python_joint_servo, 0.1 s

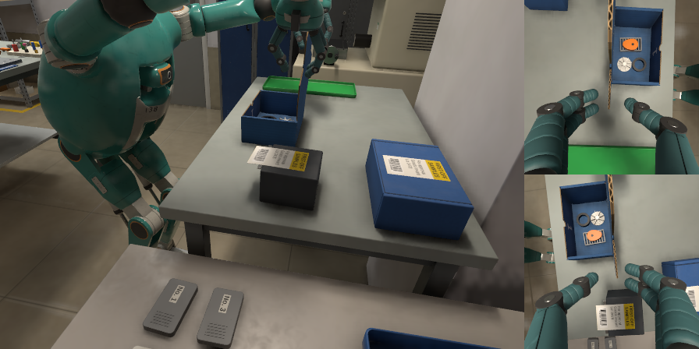R joints 133 53 -80 51 -59 99 -152, 625 -142 1074, -4 33 -94, 100 9 -1, 37, tips 0 -27 145, 12 26 146, -12 26 146. L joints 114 62 -48 76 -77 103 -125, 585 169 1065, 6 -34 -94, -99 -14 -1, 36, tips 0 27 145, 12 -27 146, -12 -26 146. Torso joints 377. Base. Camera 793 -833 1246, -27 80 -54, 94 34 3
right.servo_j([2.319, 0.922, -1.397, 0.892, -1.026, 1.722, -2.646])
right.gripper.move(0.037)
right.move_thumb(0.000, -0.027, 0.145)
right.move_index(0.012, 0.026, 0.146)
right.move_middle(-0.012, 0.026, 0.146)
left.servo_j([1.994, 1.074, -0.830, 1.327, -1.336, 1.804, -2.178])
left.gripper.move(0.036)
left.move_thumb(0.000, 0.027, 0.145)
left.move_index(0.012, -0.027, 0.146)
left.move_middle(-0.012, -0.026, 0.146)
torso.move(0.377)
base.move(0.000, 0.000, 0.000)

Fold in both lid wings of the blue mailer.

right.servo_j([2.289, 0.896, -1.390, 0.889, -1.031, 1.699, -2.682])
right.gripper.move(0.028)
right.move_thumb(0.000, -0.022, 0.145)
right.move_index(0.012, 0.023, 0.146)
right.move_middle(-0.012, 0.021, 0.146)
left.servo_j([1.965, 1.071, -0.832, 1.361, -1.344, 1.773, -2.163])
left.gripper.move(0.028)
left.move_thumb(0.000, 0.022, 0.145)
left.move_index(0.012, -0.023, 0.146)
left.move_middle(-0.012, -0.021, 0.146)
